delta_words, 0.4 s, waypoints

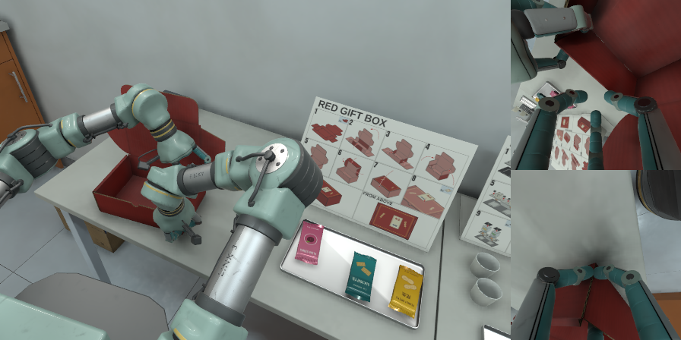R -156 721 551, -2 96 29, -98 5 -21, 7, tips 0 -13 140, 5 2 142, -15 7 142. L -114 634 643, 48 86 -16, -71 49 51, 30, tips 0 23 147, 20 -11 147, -20 -12 147. Base. Camera 746, 4 67 74, 100 -6 0

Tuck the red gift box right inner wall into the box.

R right 0 tipaway 0 open 3t501519488i475478470m519493489 L right 2 down 2 away 2 open 1t500500500i500500500m500500500 B500500500
